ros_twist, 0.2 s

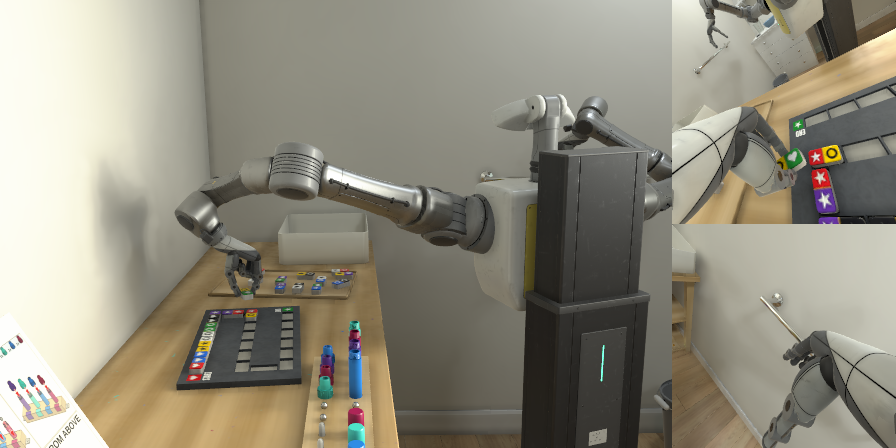R 547 -423 1061, 0 0 -100, 100 0 0, 104, tips 9 -10 133, 25 112 135, 7 113 135, -11 113 131. L 310 671 867, 1 0 -100, -10 99 0, 10, tips 16 -32 134, 16 -69 136, 7 -49 67, -11 -47 60. Base. Camera -1227 911 1349, 93 -29 -20, -30 -95 -2

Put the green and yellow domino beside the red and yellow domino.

right_twist: {linear: {x: 0.000, y: 0.000, z: 0.000}, angular: {x: 0.00, y: 0.00, z: 0.00}}
right_gripper: {position: 0.104}
right_thumb: {thumb_x: 0.000, thumb_y: 0.000, thumb_z: 0.000}
right_index: {index_x: 0.000, index_y: 0.000, index_z: 0.000}
right_middle: {middle_x: 0.000, middle_y: 0.000, middle_z: 0.000}
right_ring: {ring_x: 0.000, ring_y: 0.000, ring_z: 0.000}
left_twist: {linear: {x: -0.242, y: 0.025, z: -0.016}, angular: {x: 0.02, y: -0.02, z: -0.80}}
left_gripper: {position: 0.000}
left_thumb: {thumb_x: -0.005, thumb_y: 0.000, thumb_z: 0.000}
left_index: {index_x: 0.000, index_y: 0.000, index_z: 0.000}
left_middle: {middle_x: 0.000, middle_y: 0.000, middle_z: 0.000}
left_ring: {ring_x: 0.000, ring_y: 0.000, ring_z: 0.000}
cmd_vel: {linear: {x: 0.000, y: 0.000}, angular: {z: 0.00}}
